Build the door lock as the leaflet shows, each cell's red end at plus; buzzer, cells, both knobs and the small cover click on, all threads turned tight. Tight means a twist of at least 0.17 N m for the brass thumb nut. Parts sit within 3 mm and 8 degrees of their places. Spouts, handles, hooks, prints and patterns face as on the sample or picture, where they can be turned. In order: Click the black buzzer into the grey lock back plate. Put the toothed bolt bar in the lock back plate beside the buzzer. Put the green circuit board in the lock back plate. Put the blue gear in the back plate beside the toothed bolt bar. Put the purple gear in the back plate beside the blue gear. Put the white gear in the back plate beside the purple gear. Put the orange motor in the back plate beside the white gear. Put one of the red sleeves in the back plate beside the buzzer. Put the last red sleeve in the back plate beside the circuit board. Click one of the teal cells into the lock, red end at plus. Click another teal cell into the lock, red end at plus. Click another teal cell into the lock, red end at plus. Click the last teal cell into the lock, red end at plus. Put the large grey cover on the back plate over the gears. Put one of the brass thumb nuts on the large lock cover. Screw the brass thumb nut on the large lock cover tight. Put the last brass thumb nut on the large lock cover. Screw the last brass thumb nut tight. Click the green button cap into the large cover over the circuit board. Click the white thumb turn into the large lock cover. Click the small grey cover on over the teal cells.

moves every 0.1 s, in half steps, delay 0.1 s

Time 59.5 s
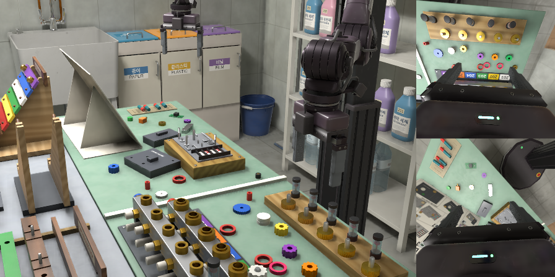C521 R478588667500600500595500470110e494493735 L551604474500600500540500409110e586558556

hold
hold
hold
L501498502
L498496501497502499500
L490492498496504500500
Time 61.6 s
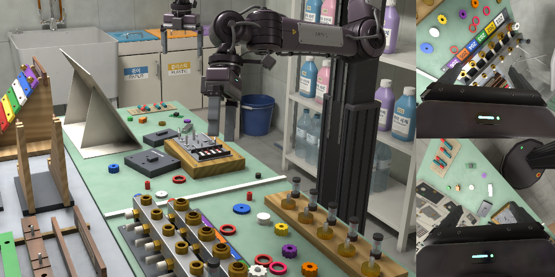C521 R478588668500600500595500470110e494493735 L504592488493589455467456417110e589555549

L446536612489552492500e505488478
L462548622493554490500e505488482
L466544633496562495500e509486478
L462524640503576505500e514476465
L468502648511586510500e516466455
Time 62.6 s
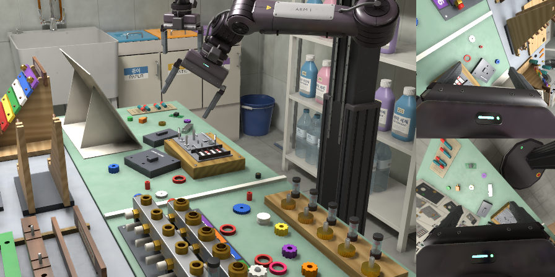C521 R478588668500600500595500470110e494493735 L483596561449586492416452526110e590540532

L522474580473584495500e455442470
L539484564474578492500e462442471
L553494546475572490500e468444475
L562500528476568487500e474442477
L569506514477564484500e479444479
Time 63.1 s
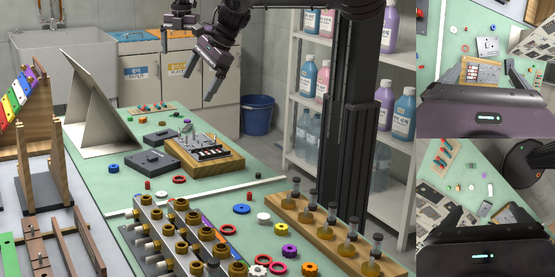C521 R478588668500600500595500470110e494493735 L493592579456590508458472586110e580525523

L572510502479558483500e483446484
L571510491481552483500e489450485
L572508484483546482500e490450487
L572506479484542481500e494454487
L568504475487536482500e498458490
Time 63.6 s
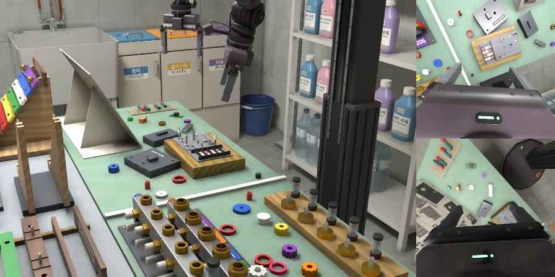C521 R478588668500600500595500470110e494493735 L512595578476597507504493600110e576510518

L565504474489532481500e497462493
L561502474490528483500e497466495
L552500475493524486500e502470495
L545500479494518487500e502476495
L540500481494514487500e496480497
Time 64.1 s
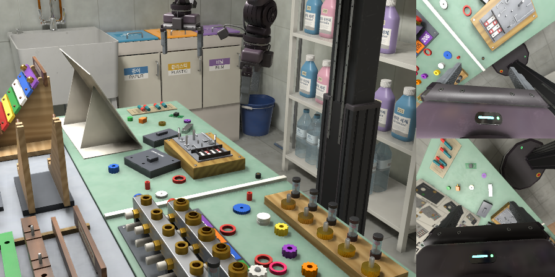C521 R478589668500600500595500470110e494493735 L528595571493600503531500595110e577500516

L533498485495512489500e496486500
L525498488497510493500e498490501
L516498492498506496500e498490501
L510498498
L504498500
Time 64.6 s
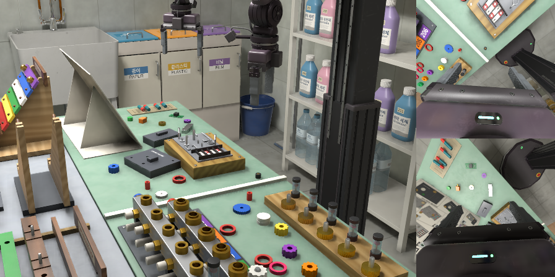C521 R478588668500600500595500470110e494493735 L534595567500600500540500592110e577496516

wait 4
L503498501
L504498500
hold
hold
hold
R503500501 L503502501
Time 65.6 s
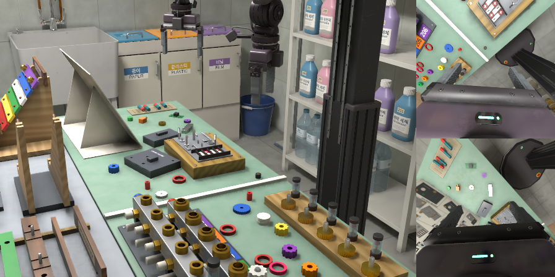C521 R478588668500600500595500470110e494493735 L535595567500600500539500592110e578496515

R503508501e495508494 L503508501e496510502
R503520501e495522494 L503520501e496522502
R502530499e496534495 L503530501e498532501
R502540499e496540495 L502540499e496540502
R503550501e495546494 L502550499e495546503
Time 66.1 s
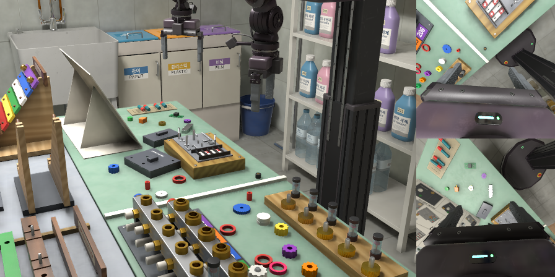C521 R478594668500600500595500470110e494497735 L535601567500600500539500592110e578500515

R503552501e495550494 L503554501e495550503
R503546501e497548495 L501546502e496548502
R503542501e497546495 L503542501e498546501
R503540501e498544496 L503542501e498544501
R503540501e497542495 L503542501e496542502
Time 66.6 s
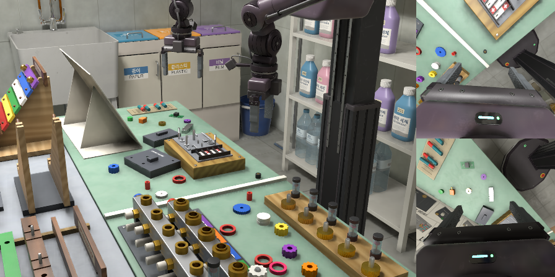C521 R478608668500600500595500470110e494510734 L535615567500600500539500592110e577513516

R503538501e496540495 L502536499e496540502
R502542499e496544495 L502540499e498542501
R502542499e497546495 L502542499e498544501
R501542502e498546496 L503544501e498546501
R501542502e498544496 L503542501e496546502
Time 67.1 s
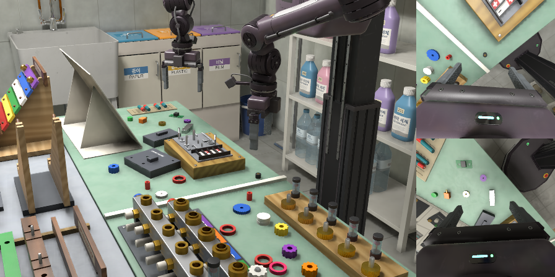C521 R478620668500600500595500470110e494521734 L535626567500600500539500592110e577525516

R503542501e497544495 L503542501e496546502
R503542501e497544495 L500542500e496544502
R503542501e498546496 L502542499e498544501
R502536499e498544496 L502538499e498542501
R502528499e498538496 L503528501e500536500
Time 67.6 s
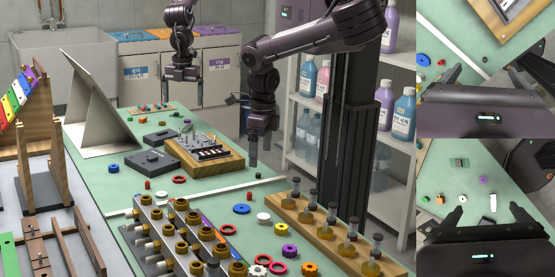C521 R478632668500600500595500470110e494534734 L535638567500600500539500592110e577537516

R503516501e498524496 L503516501e500522500
Le498508501
hold
hold
hold
L500510500500500500460
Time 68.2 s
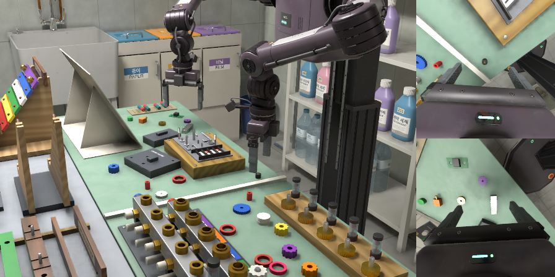C521 R478635668500600500595500470110e494539735 L535641567500600500539500592110e578542515

R502500499 L500518500499500498460
L503520501499500498460
L503518501
L502510499501500502460
L502502499501502502460
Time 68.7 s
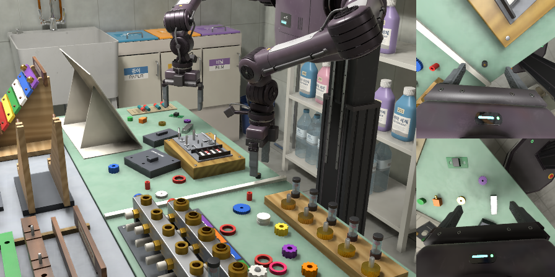C521 R478635668500600500595500470110e494539735 L535646567501600500539500592084e576544516

L503500501500500500460
L501500502500500500473
hold
hold
hold
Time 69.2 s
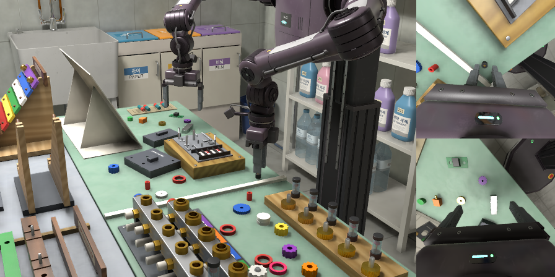C521 R478635668500600500595500470110e494539735 L534646567500600500540500592028e576544516

L499502498
L498506496
L499514498
L500520500
L502518499
L503510501
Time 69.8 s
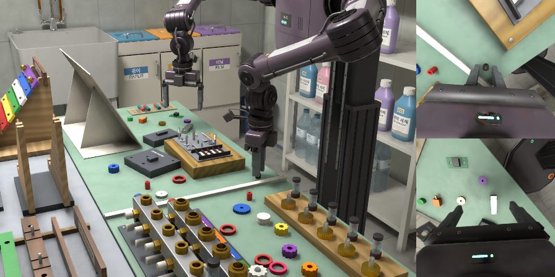C521 R478635668500600500595500470110e494539735 L534649567500600500540500592028e576546516

hold
L502500499
L502500499500500500480
hold
hold
hold
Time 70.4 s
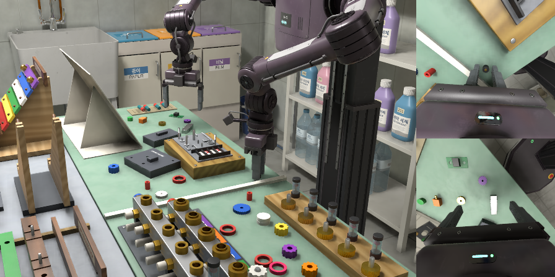C521 R478635668500600500595500470110e494539735 L534651567501600500540500592026e575546517

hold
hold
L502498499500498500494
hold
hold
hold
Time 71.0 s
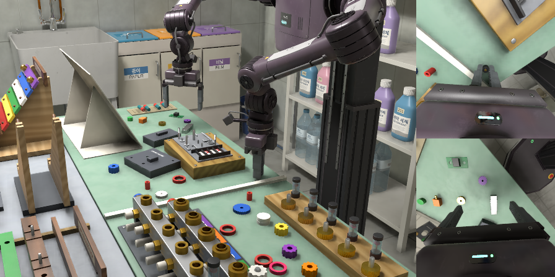C521 R478635668500600500595500470110e494539735 L534650567501600500539500592014e575546517

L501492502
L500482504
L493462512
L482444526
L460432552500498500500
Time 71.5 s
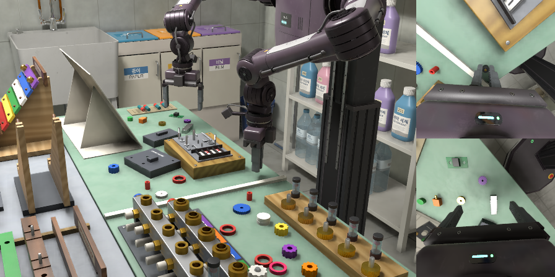C521 R478635668500600500595500470110e494539735 L532644569500600500539500592014e575545517

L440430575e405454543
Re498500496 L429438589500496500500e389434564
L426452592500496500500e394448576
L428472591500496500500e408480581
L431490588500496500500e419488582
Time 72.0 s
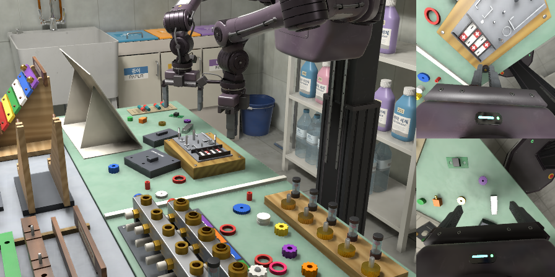C521 R478635668500600500595500470110e494539735 L514629590501600500536500593014e552533530

L444504573e437484576
L459518553501498502500
L478534528
L494546510
L502540499
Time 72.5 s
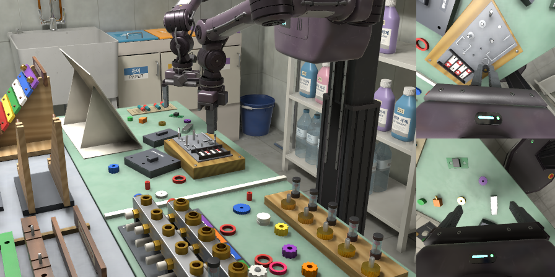C521 R478635668500600500595500470110e494540735 L502634605501600500534500594014e536532547

L504522498
L504508498
hold
hold
hold
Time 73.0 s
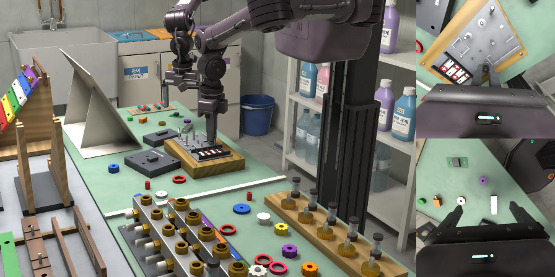C521 R478635668500600500595500470110e494540735 L502639605500600500534500594014e535536548

hold
hold
hold
L504498498
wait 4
L500500500
hold
L500504500
L502508499
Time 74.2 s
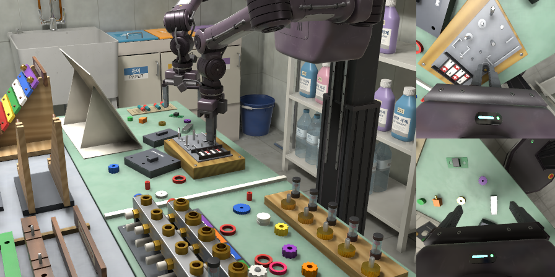C521 R478635668500600500595500470110e494540735 L502639605500600500534500594014e535536548

L502512499
L502514499
L504512498
L504510498
hold
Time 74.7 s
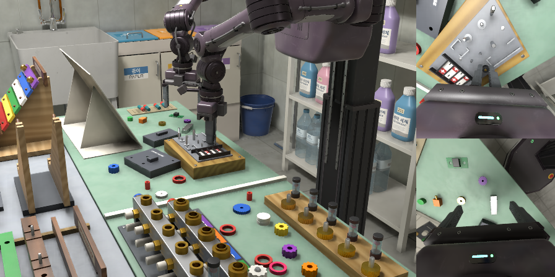C521 R478635668500600500595500470110e494540735 L502641605500600500534500594014e535537549

hold
L504506498
L504502498500500500510
L504500498500500500506
hold
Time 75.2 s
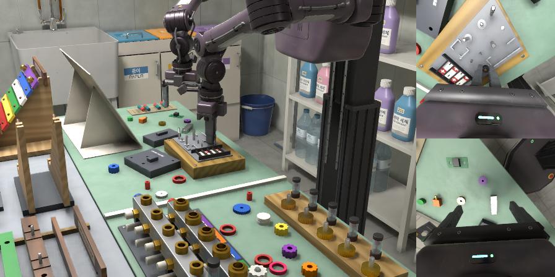C521 R478635668500600500595500470110e494540735 L502641605500600500534500594014e535537549

hold
hold
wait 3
L504492498
L504482498
R505492496 L501464497
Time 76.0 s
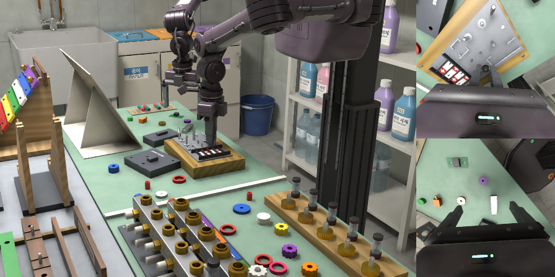C521 R478635668500600500595500470110e494540735 L502640605501600500534500594020e535537549

R506488490 L503452492500498500533
R514502473e481494474 L510460469500494500500
R520522458502502499460e470506455 L517476441500492500500
R519542460502502499460e472516454 L522490410500488500500
R515554471500500500460e481524465 L523498390500484500500
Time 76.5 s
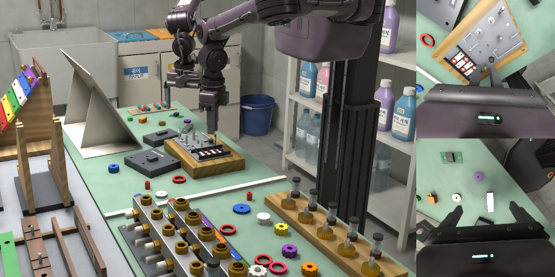C521 R480636663500600500595500470110e491540730 L503631599500600500531500595020e540531542

R507544488 L527500383500484500500
R504526500500500500460 L528498385500484500500
R504510503500500500460 L528498385500482500500e575492447
R503502501499500503462 L528500385500482500500
L527502383500484500500
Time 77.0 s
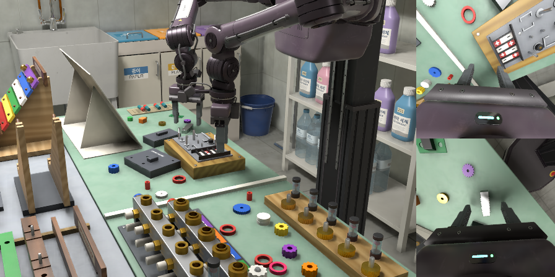C521 R482646659501600501595499470067e488544725 L510631567500600500516500599053e560529524

R502498499500500500500 L526506382500484500500
R502498499 L526522382498484501500
L526540386498484501500
L525556398500484500500e527518492
L520560415500486500500
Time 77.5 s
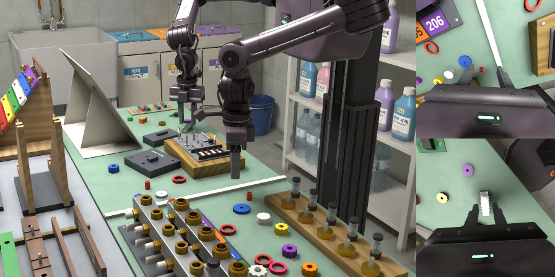C521 R482646659500600500595500470032e488544725 L517636535500600500500500600053e579532515

L513546448
L506528475498496501500
L504514494
hold
hold
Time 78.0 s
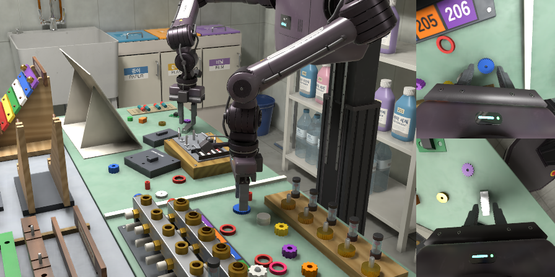C521 R482646659500600500595500470032e488545725 L519647521500600500493500600053e581536514

hold
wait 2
L501498502
L500498504
hold
hold
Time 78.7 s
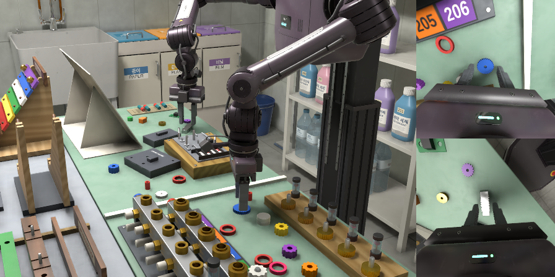C521 R482646659500600500595500470032e488545725 L519647522500600500493500600053e581536514

hold
R501502502
R499508503
R501514502
R501520502
R501516502
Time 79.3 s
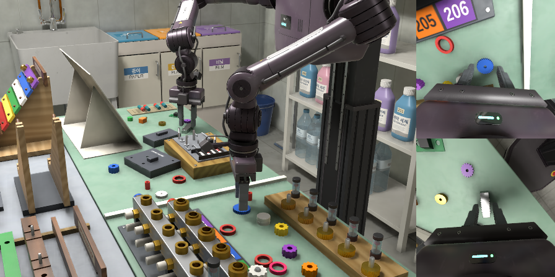C521 R482648659500600500595500470032e488546725 L519647522500600500493500600053e581536514

R501510502
R503504501
hold
hold
R501498502500502500479
hold
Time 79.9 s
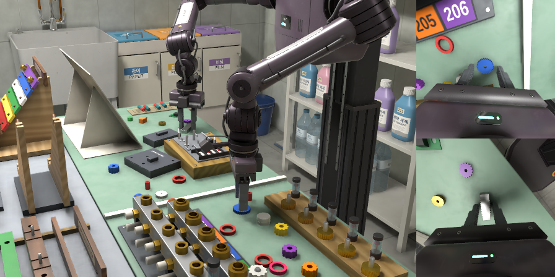C521 R482651659500600500595500470032e488547724 L519647522500600500493500600053e581536514

hold
hold
hold
hold
hold
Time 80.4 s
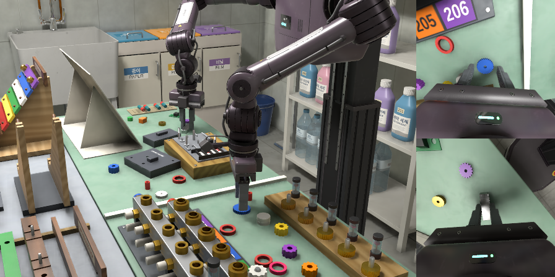C521 R482651659500600501595500469018e488547724 L519647522500600500493500600053e581536514

hold
R503492501
R504482498500498500500
R505460487500492500500
R510442469500484500500
R521440437500468500500
R532448408500454500500e464480415
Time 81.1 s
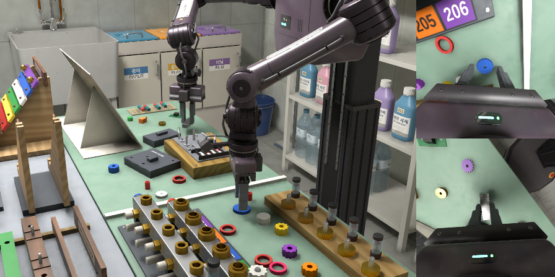C521 R483643656500600500597500475018e487544723 L519647522500600500493500600053e581536514

R537466392500446500500e462470387 L502500499
R537486390500444500500e470472375
R536496393500446500500e482486378
R534498402498450501500e495498392
R526504433498464501500e499502423
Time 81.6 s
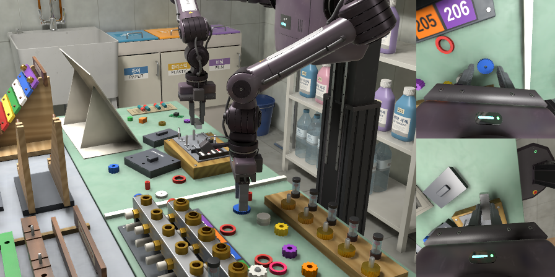C521 R492635627500600501597500524018e479538694 L519647522500600500493500600053e581536514

R515510462497478499500
R507512486497490499500
R500510500
R499504503500500500500
R501500502
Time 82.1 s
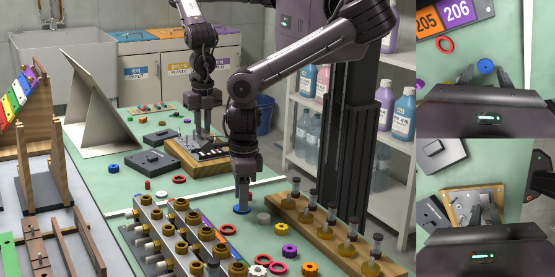C521 R495638617500600500591500542018e480540683 L519647522500600500493500600053e581536514

hold
hold
hold
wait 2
R500498504
hold
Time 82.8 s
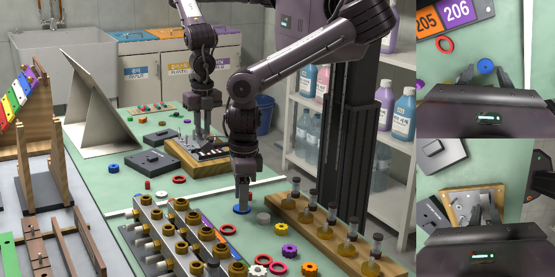C521 R495638617500600500591500542018e480540682 L519647522500600500493500600053e581536514

R502498504
hold
hold
R501500502498500505500
R501502502494500512500
R502504504493500512500
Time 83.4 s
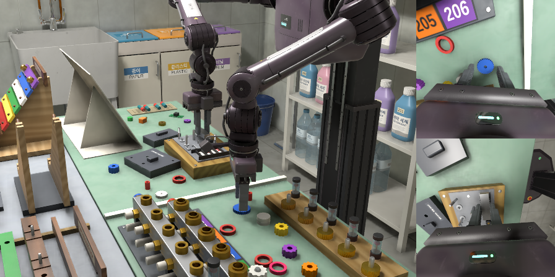C521 R495638617499600500591501542018e480540683 L519647522500600500493500600053e581536514

R502502504494500512500
R502502504497500508500
hold
R504500503
hold
